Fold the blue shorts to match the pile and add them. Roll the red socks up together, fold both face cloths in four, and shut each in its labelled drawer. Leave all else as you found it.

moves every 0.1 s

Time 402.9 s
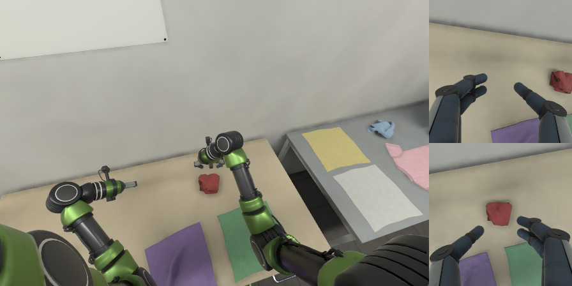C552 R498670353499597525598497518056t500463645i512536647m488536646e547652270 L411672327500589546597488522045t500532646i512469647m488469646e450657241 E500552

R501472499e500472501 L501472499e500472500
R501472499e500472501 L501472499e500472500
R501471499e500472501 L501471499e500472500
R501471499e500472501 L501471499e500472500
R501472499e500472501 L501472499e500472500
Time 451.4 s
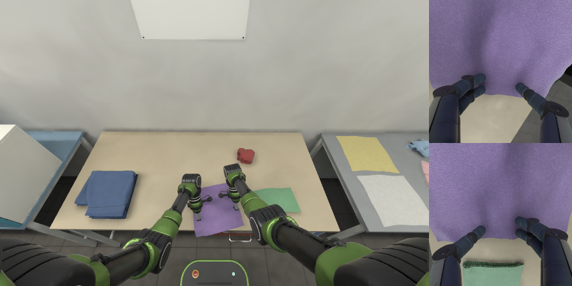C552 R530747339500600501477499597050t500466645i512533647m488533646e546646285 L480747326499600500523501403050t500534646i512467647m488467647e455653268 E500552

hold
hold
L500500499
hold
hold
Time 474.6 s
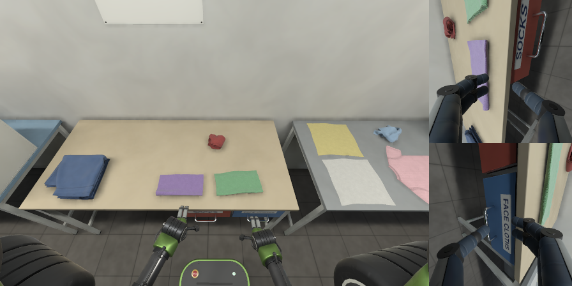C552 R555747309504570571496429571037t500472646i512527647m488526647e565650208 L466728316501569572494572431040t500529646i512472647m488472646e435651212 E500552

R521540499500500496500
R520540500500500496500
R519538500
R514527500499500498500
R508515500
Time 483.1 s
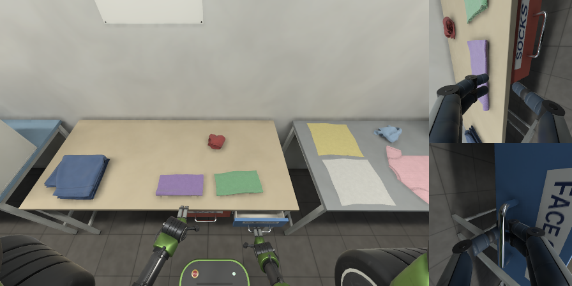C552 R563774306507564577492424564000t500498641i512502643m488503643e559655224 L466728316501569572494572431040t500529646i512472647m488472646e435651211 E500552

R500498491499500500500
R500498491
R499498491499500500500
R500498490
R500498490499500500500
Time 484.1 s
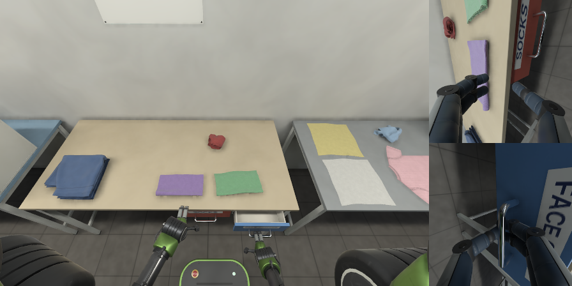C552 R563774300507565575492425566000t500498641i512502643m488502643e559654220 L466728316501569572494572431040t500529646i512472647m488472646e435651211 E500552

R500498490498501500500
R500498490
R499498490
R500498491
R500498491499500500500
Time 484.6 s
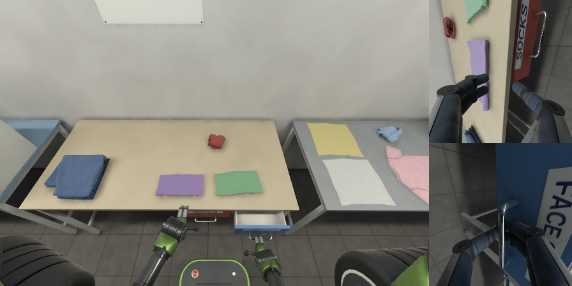C552 R563774297508567574492426567000t500498641i512502643m488503643e559654218 L466728316501569572494572431040t500529646i512472647m488472646e435651211 E500552

R500498491
R500498491
R500498491499500500500
R500498490
R500498490499500500500
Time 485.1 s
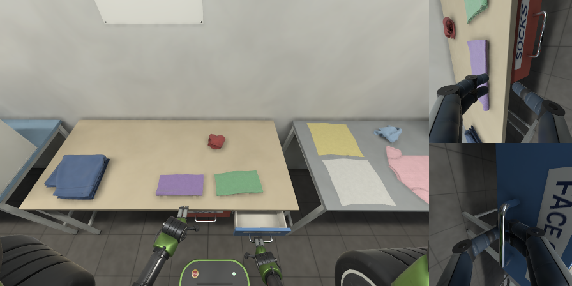C552 R563774294508568573492427568000t500498641i512502643m488502643e559653216 L466728316501569572494572431040t500529646i512472647m488472646e435651211 E500552

R500498490499500500500
R500498491498500500500
R500498491
R500498491
R500498490499500500500
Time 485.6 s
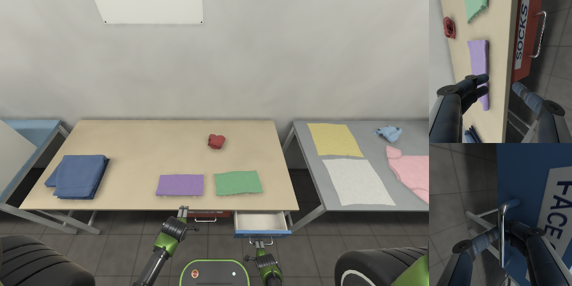C552 R563774291508569572492428569000t500498641i512502643m488502643e560653214 L466728316501569572494572431040t500529646i512472647m488472646e435651211 E500552

R500498490499500500500
R500498490498500500500
R500498491
R499498491
R500498491499500501500
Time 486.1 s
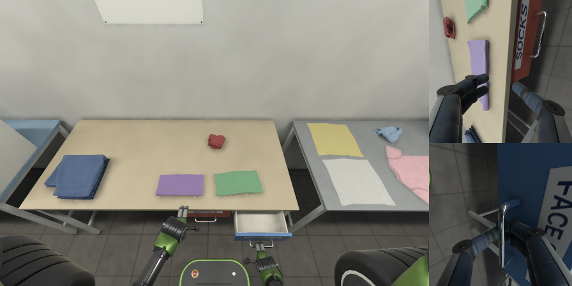C552 R563774288508570571492430571000t500498641i512502643m488502643e560652212 L466728316501569572494572431040t500529646i512472647m488472646e435651211 E500552

R500498490498500501500
R500498490
R499498490
R500498491499500500500
R500498491499500500500
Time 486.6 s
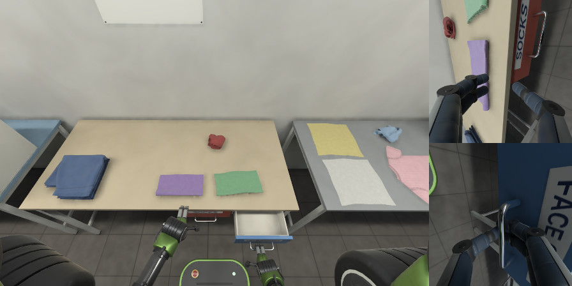C552 R563774285507572569493431572000t500498641i512502643m488502643e560651210 L466728316501569572494572431040t500529646i512472647m488472646e435651211 E500552

R500498491498501500500
R500498491
R500498491
R500498491499500500500
R500498490498500500500
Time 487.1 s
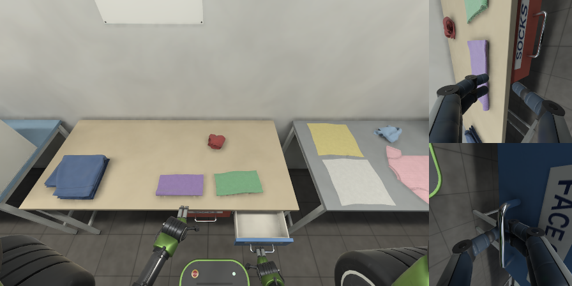C552 R563774282508573568493432573000t500498641i512502643m488502643e560651208 L466728316501569572494572431040t500529646i512472647m488472646e435651211 E500552

R500498490
R500498491
R500498491499500500500
R500498491499500500500
R500498491498500500500
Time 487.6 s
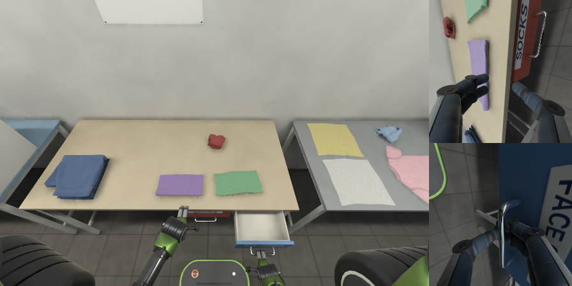C552 R563774279508574567493434574000t500498641i512502643m488502643e560650206 L466728316501569572494572431040t500529646i512472647m488472646e435651211 E500552

R500498491
R500498491
R500498491499500500500
R500498491498500500500
R499498491
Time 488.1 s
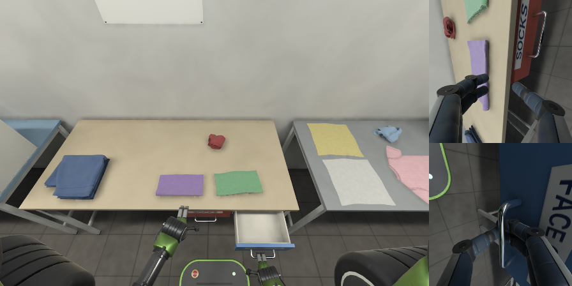C552 R563774276508575565493435576000t500498641i512502643m488502643e561649205 L466728316501569572494572431040t500529646i512472647m488472646e435651211 E500552

R499498491
R500498490499500500500
R500498490499501500500
R500498491498501500500
R500498493
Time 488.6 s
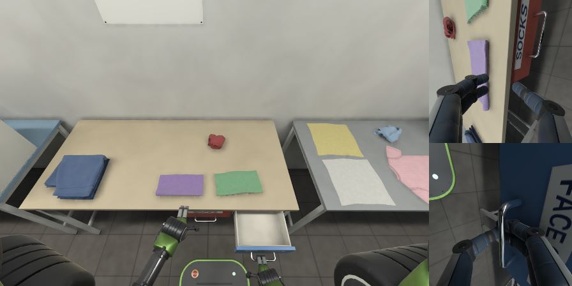C552 R563774272508577564494436577000t500498641i512502643m488502643e563648203 L466728316501569572494572431040t500529646i512472647m488472646e435651212 E500552

R500498495499500500500
hold
hold
hold
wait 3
B499500500
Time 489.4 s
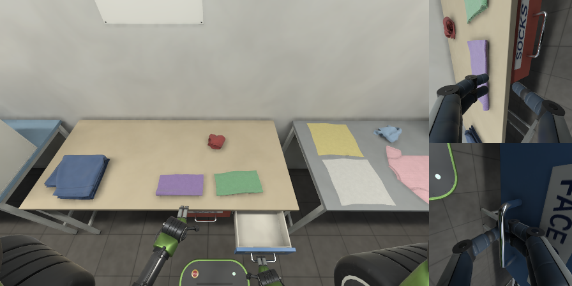C552 R563774271508577563494437578000t500498641i512502643m488502643e563648203 L466728316501569572494572431040t500529646i512472647m488472646e435651212 E500552

hold
B498500500
B497500500
B497500500
B497500500
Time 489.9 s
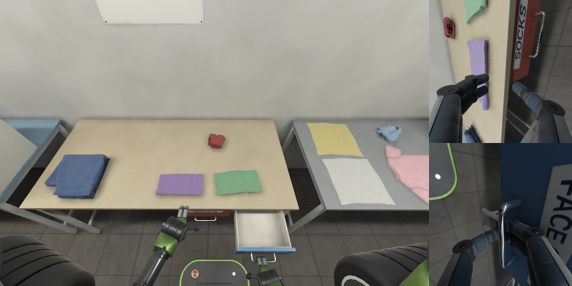C552 R563774271508577563494437578000t500498641i512502643m488502643e563648203 L466728316501569572494572431040t500529646i512472647m488472646e435651212 E500552

B496500500
B496500500
B496500500
B496500500
B495500500
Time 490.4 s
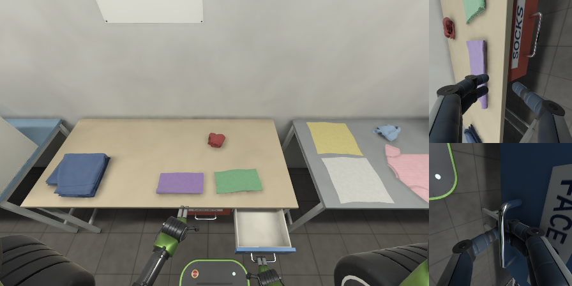C552 R563775271508577563494437578000t500498641i512502643m488502643e563648203 L466728316501569572494572431040t500529646i512472647m488472646e435651211 E500552

B495500500
B495500500
B495500500
B494500500
B494500500
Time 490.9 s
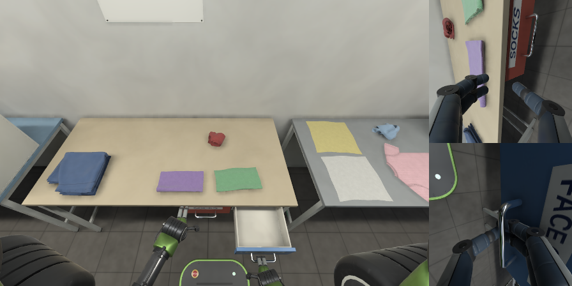C552 R563775271508577563494437578000t500498641i512502643m488502643e563648203 L466728316501569572494572431040t500529646i512472647m488472646e435651211 E500552

B495500500
B495500500
B495500500
B495500500
B495500500
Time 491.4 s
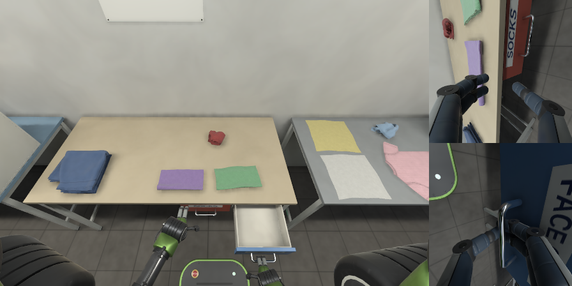C552 R563775271508577563494437577000t500498641i512502643m488502643e563648203 L466728316501569572494572431040t500529646i512472647m488472646e435651211 E500552

B495500500
B495500500
B495500500
B496500500
B497500500
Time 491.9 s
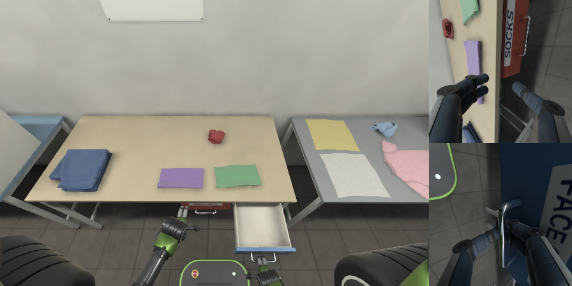C552 R563775272508577563494437577000t500498641i512502643m488502643e563648203 L466728316501569572494572431040t500529646i512472647m488472646e435651212 E500552

B497500500
B497500500
B497500500
B497500500
hold
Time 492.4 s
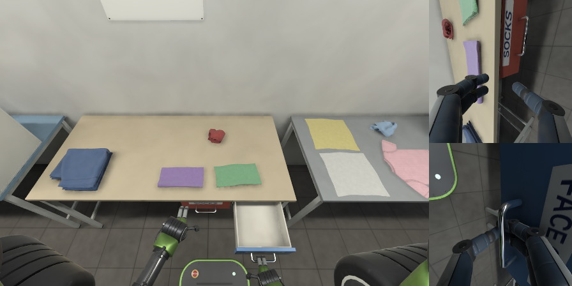C552 R563775271508577563494437578000t500498641i512502643m488502643e563648203 L466728316501569572494572431040t500529646i512472647m488472646e435651211 E500552

B499500500
hold
hold
B499500500
hold
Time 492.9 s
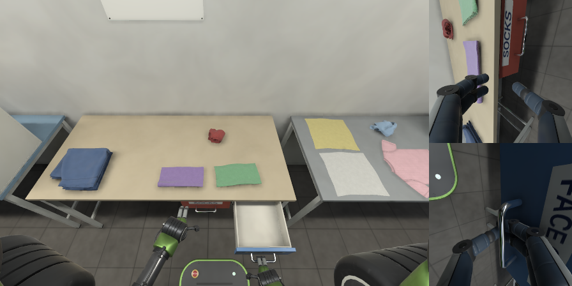C552 R563775271508577563494437578000t500498641i512502643m488502643e564648203 L466728316501569572494572431040t500529646i512472647m488472646e435651211 E500552

B498500500
B497500500
B496500500
B496500500
B495500500
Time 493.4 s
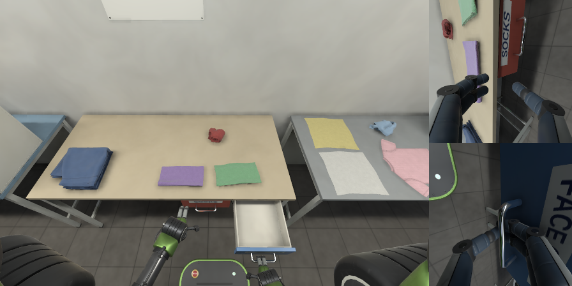C552 R563775271508577563494437577000t500498641i512502643m488502643e563648203 L466728316501569572494572431040t500529646i512472647m488472646e435651211 E500552

B495500500
B495500500
B495500500
B496500500
B496500500
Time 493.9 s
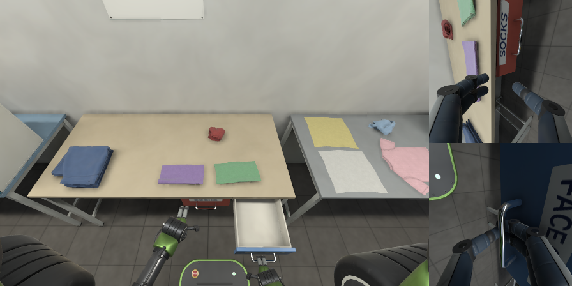C552 R563775272508577563494437577000t500498641i512502643m488502643e563648203 L466728316501569572494572431040t500529646i512472647m488472646e435651212 E500552

hold
B498500500
hold
hold
hold
R500500500
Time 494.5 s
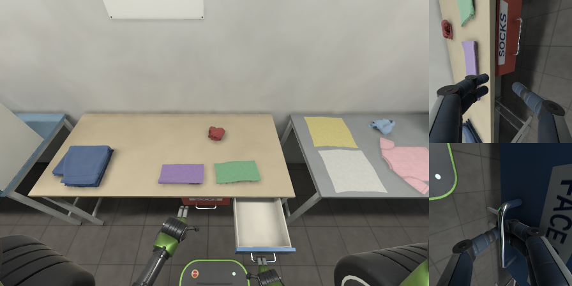C552 R563775271508577563494437578000t500498641i512502643m488502643e563648203 L466728316501569572494572431040t500529646i512472647m488472646e435651212 E500552

hold
Rt500519489 B499500500
hold
Rt500494504i500505503m500504503 B498500500
Rt500504498i500496499m500496499 B497500500
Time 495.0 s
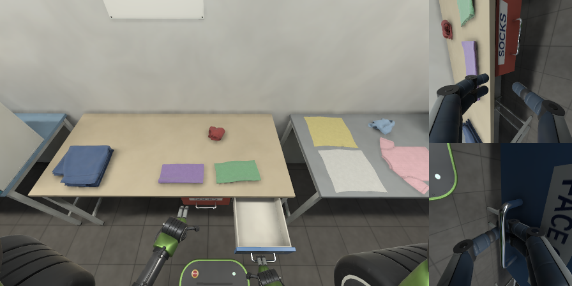C552 R563775272508577563494437577000t500498642i512503644m488503644e563648203 L466728316501569572494572431040t500529646i512472647m488472646e435651212 E500552

Rt500495503i500503502m500503502 B497500500
Rt500507496i500494497m500494497 B497500500
Rt500516490i500486492m500486492 B497500500
Rt500521486i500482490m500481490 B496500500
B496500500
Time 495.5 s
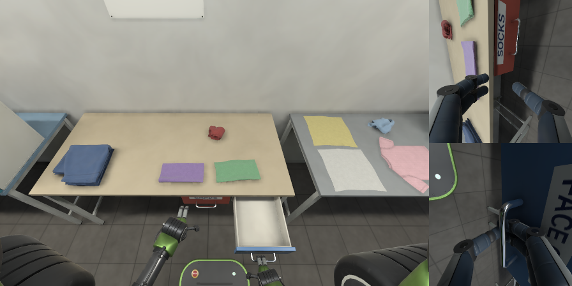C552 R563775272508577563494437578000t500499641i512503644m488503644e563648203 L466728316501569572494572431040t500529646i512472647m488472646e435651211 E500552

Rt500518488 B495500500
B495500500
Ri500484491 B495500500
B495500500
R500500498500500500500 B502500500
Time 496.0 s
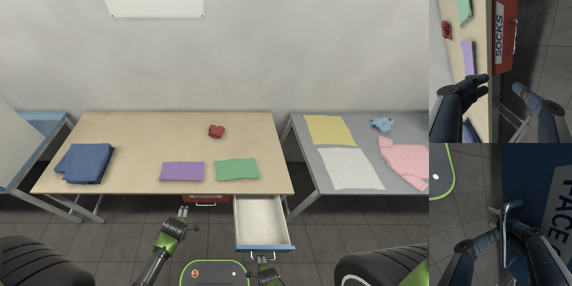C552 R563775273508577564494437577000t500500641i512502644m488503645e563649204 L466728316501569572494572431040t500529646i512472647m488472646e435651211 E500552

Ri500483491
hold
Rt500518489
hold
hold
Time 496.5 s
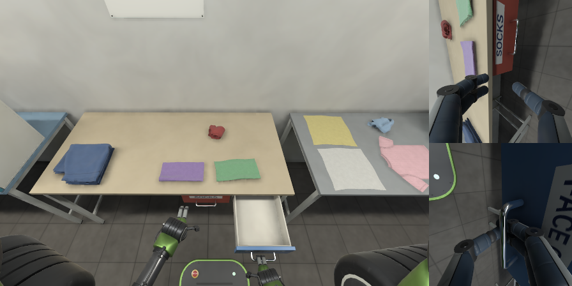C552 R563775272508577563494437577000t500500640i512501644m488502644e563649204 L466728316501569572494572431040t500529646i512472647m488472646e435651211 E500552

hold
Rt500517488
hold
Ri500485491
R500500500t500516488m500485491
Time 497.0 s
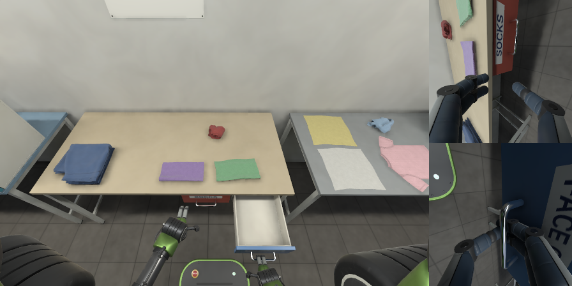C552 R563775273508577563494437577000t500500640i512501644m488502644e563649204 L466728316501569572494572431040t500529646i512472647m488472646e435651211 E500552

hold
Ri500486492
Rt500515489m500486492
Ri500487492m500487492
Rt500503497i500498498m500498498
R500498500t500490503i500508503m500508503
R500497500t500480504i500518504m500517504
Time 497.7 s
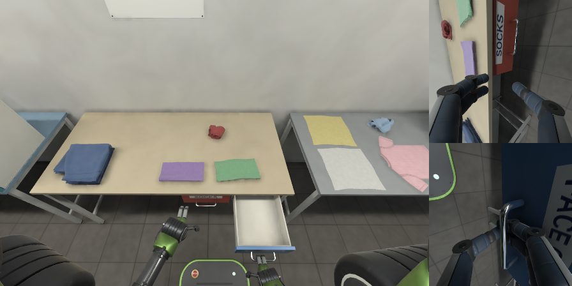C552 R563775273508577563494437577000t500499640i512502644m488503644e562649204 L466728316501569572494572431040t500529646i512472647m488472646e435651212 E500552

Rt500479504i500520504m500519504
R500498500i500514502m500514502
Rt500494501m500506500
Rt500499501i500501500
R500499501i500500499m500500499
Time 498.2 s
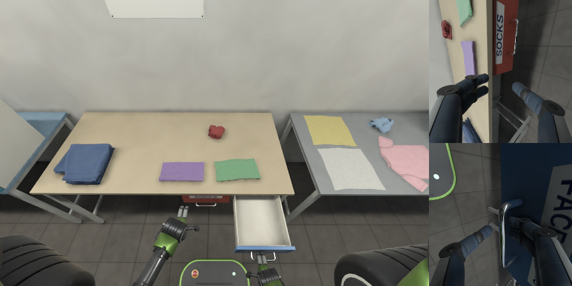C552 R563775273508577563494437577026t500477644i512521647m488521647e562649204 L466728316501569572494572431040t500529646i512472647m488472646e435651212 E500552

R500497500t500499500i500498499m500498499
R500493497499500500500t500503498i500495498m500495498
R500489494498500500500t500500501i500501500m500501500
R500487491
R500483492496500500500t500498502i500504501m500504501
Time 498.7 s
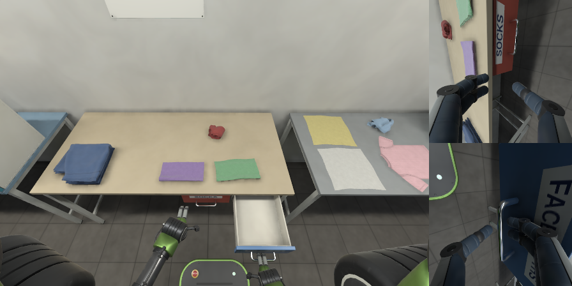C552 R563771271508578562494438578025t500477645i512520646m488520646e563647201 L466728316501569572494572431040t500529646i512472647m488472646e435651212 E500552

R500477493493501500500
R500470496490501500500t500499500i500503500m500503500
R500466496487502500500i500502500m500502500
R499461498486502500500t500497500i500504500m500504500
R498452501486501501500i500503500
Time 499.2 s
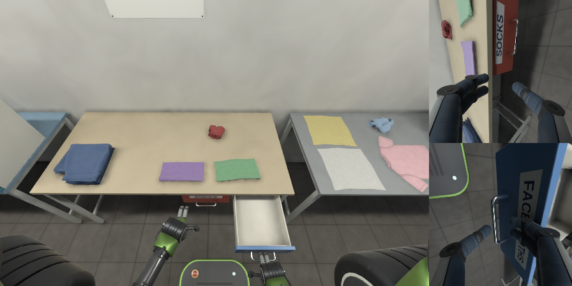C552 R563760269509586551495449586030t500476646i512523647m488523647e563644194 L466728316501569572494572431040t500529646i512472647m488472646e435651212 E500552

R498444504486501501500t500495500i500505500m500505500
R497439506486501501500
R498447506488501501500i500502500
R498464504492501501500
hold
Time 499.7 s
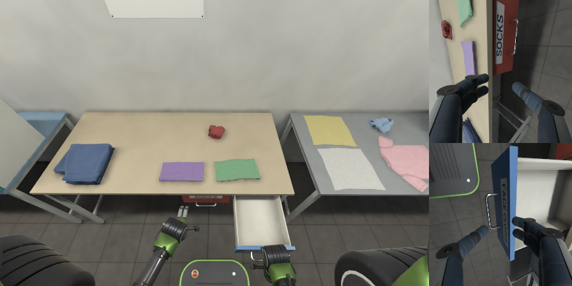C552 R562739270508593535497465594040t500471646i512528647m488528647e561642191 L466728316501569572494572431040t500529646i512472647m488472646e435651212 E500552

hold
hold
hold
hold
R499496517500493499500t500494500i500506500m500506500 L500499510498505504500t500506500i500494500m500494500
R499493533500486497500 L499498520496511509500
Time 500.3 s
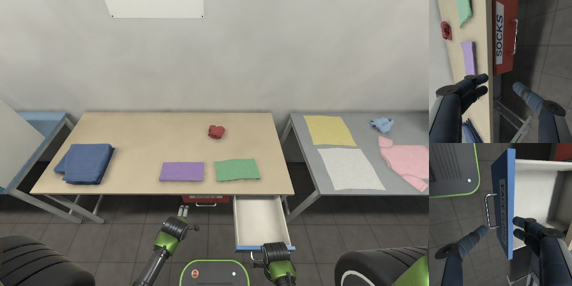C552 R562738273507594534494466594045t500468646i512530647m488531647e561642192 L466727317501570572491572431045t500532646i512470647m488470647e435651213 E500552

R498488547500480496500 L498497528494515512500
R497486552499478496500 L497496531493517513500
R495483554499478496500 L495494531492517514500
R493480554498478495500 L493493530491517514500
R491477554498478494500 L492491529489516514500
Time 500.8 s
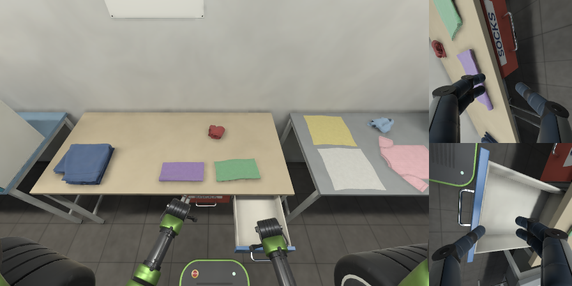C552 R560732293502594535465468588051t500465646i512533647m488534647e563649205 L464726329504577564462560429051t500535646i512466646m488466646e442655224 E500552

R489474554498478494500 L490489528488515513500
R487471554498478494500 L488487528487515513500
R486470553497478494500t500498500i500503500m500502500 L486485527486514512500t500502500i500498500m500498500
R485478552497479495500 L486485526486514511500
R484488551497479495500i500502500 L487486524486514510500i500498500m500498500
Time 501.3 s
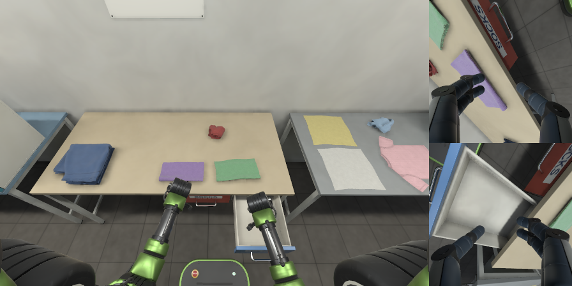C552 R555722314500595531438475574054t500464646i512536647m488535647e562655224 L459721339502588548439539431054t500536646i512465646m488465646e447657240 E500552

R484500550497479496500 L491493524488517508500
R483508549497478496500 L496499524491519507500
R484512548496478497500 L499504524492521506500
R484513547496478497500 L500506524493521506500
R484511546496478496500 L500506523493521505500
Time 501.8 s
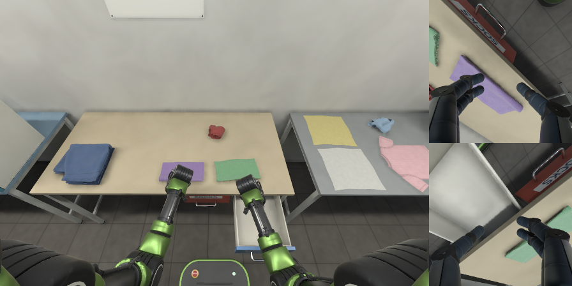C552 R549725334496597525417483553055t500463646i512536647m488535647e558657244 L458722349505594535419524446055t500537646i512464646m488465646e451656254 E500552

R484509544496478496500 L499505521493521505500
R485506543495478496500 L498504520492521506500
R485504541495478496500 L497503519492521506500
R485502540495478495500 L496502519491521506500
R485500538495478495500 L495501518491521506500
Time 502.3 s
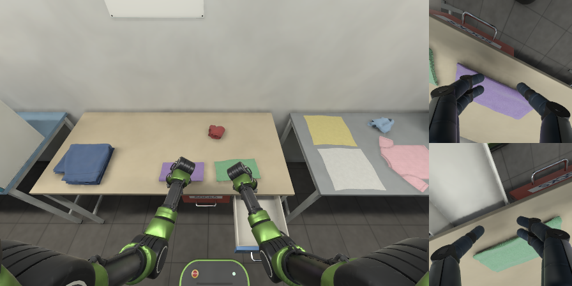C552 R543728351495598517404491526055t500463646i512536647m488535647e553655263 L457724356506597522405512470055t500537646i512464646m488464646e453654264 E500552

R485497537494478495500 L494500517491521506500
R486495535494479495500 L493499516491520506500
R487492534494479494500 L492498515490520507500
R488491531494480494500 L492497514490519507500
R491493522496485496500 L494497509493514505500
